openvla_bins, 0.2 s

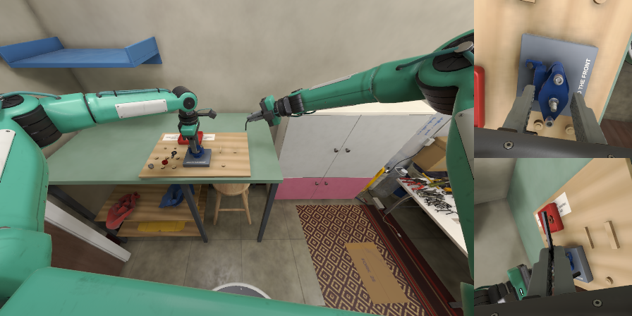R 59 -175 695, -82 15 56, 47 74 49, 4. L -181 -52 687, 0 72 70, 1 70 -72, 42. Camera 536, 0 -72 -70

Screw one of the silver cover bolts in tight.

128 128 128 128 128 128 0 128 125 126 128 128 128 98
